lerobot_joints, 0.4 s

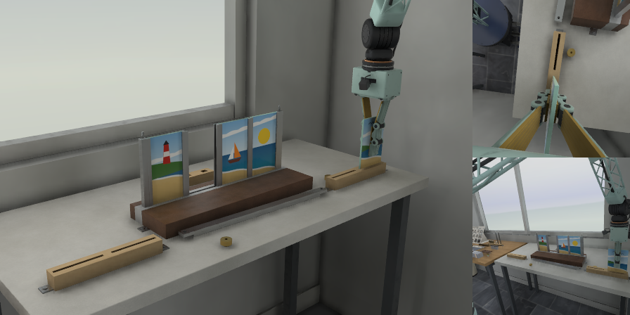R joints 33 54 93 0 33 -123, 736 -465 88, 0 0 -100, 100 0 0, 5. Torso joints 219. Base. Camera -198 885 567, 72 -62 -31, -65 -76 1
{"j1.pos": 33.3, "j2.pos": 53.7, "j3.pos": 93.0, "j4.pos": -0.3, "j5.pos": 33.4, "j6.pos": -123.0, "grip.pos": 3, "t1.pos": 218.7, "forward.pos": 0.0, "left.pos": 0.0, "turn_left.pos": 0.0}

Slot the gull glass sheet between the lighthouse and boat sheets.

{"j1.pos": 33.3, "j2.pos": 52.9, "j3.pos": 93.1, "j4.pos": -0.3, "j5.pos": 34.0, "j6.pos": -123.0, "grip.pos": 0, "t1.pos": 218.8, "forward.pos": 0.1, "left.pos": 0.0, "turn_left.pos": 0.0}
